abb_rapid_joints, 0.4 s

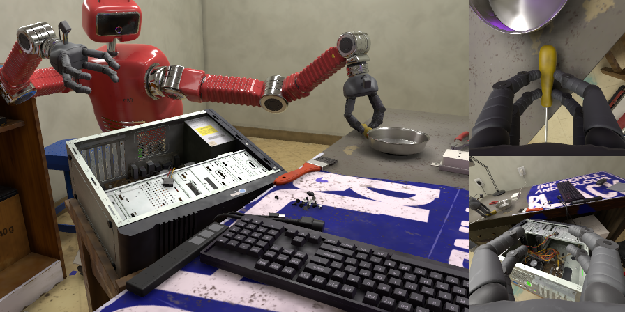R joints 116 -11 -56 64 88 -53 87, 612 331 953, 11 92 -37, 97 -18 -15, 70, tips 18 -43 146, 18 43 147, -18 43 147, -18 -43 147. L joints -30 73 110 58 -133 110 -133, 187 906 774, 14 24 -96, 38 -91 -18, 18, tips 18 17 146, 18 -17 146, -18 -14 146, -18 16 146. Torso joints 98. Camera 1417 1043 1104, -86 -39 -33, -41 91 -2
T_ROB_R: MoveAbsJ [115.7,-11.2,-56.3,64.4,88.1,-53.3,87.4], vmax, fine, tool0;
T_ROB_R: g_MoveTo 70.1;
T_ROB_R: Set_thumb [18.4,-43.4,146.4];
T_ROB_R: Set_index [18.4,42.7,146.7];
T_ROB_R: Set_middle [-18.4,42.7,146.7];
T_ROB_R: Set_ring [-18.4,-42.7,146.7];
T_ROB_L: MoveAbsJ [-30.4,73.3,110.1,58.3,-132.5,110.2,-133.4], vmax, fine, tool0;
T_ROB_L: g_MoveTo 18.1;
T_ROB_L: Set_thumb [18.4,17.4,146.2];
T_ROB_L: Set_index [18.4,-16.7,146.0];
T_ROB_L: Set_middle [-18.4,-14.3,146.5];
T_ROB_L: Set_ring [-18.4,15.8,146.3];
Set_torso [98.4];

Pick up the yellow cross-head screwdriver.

T_ROB_R: MoveAbsJ [115.7,-11.2,-56.3,64.3,88.1,-53.3,87.4], vmax, fine, tool0;
T_ROB_R: g_MoveTo 70.6;
T_ROB_R: Set_thumb [18.4,-44.0,146.9];
T_ROB_R: Set_index [18.4,42.9,147.0];
T_ROB_R: Set_middle [-18.4,42.9,147.0];
T_ROB_R: Set_ring [-18.4,-42.9,147.0];
T_ROB_L: MoveAbsJ [-30.5,73.4,109.9,58.1,-132.5,110.2,-133.4], vmax, fine, tool0;
T_ROB_L: g_MoveTo 21.3;
T_ROB_L: Set_thumb [18.4,19.3,146.2];
T_ROB_L: Set_index [18.4,-17.8,146.0];
T_ROB_L: Set_middle [-18.4,-15.3,146.5];
T_ROB_L: Set_ring [-18.4,18.0,146.5];
